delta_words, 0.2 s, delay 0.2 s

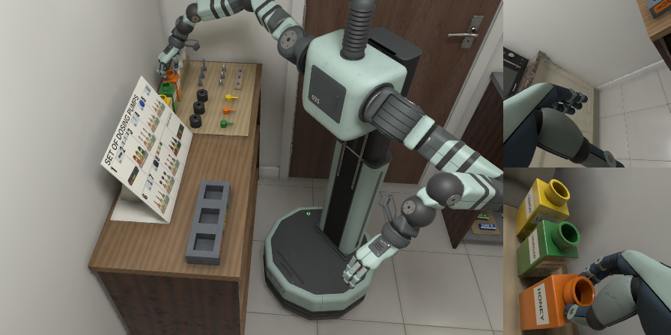R -327 940 1401, 0 100 0, -81 0 -58, 31, tips 12 18 104, 19 62 105, 5 62 104, -8 34 53. L 265 874 492, -1 100 -1, 87 1 50, 81, tips 13 10 103, 18 -89 104, 3 -89 105, -11 -90 102. Base. Camera 1067, 0 73 69, 100 0 0

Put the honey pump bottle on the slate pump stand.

R up 12 close 16t502523493i499485497m500487496r500500498 L right 0 B500500500
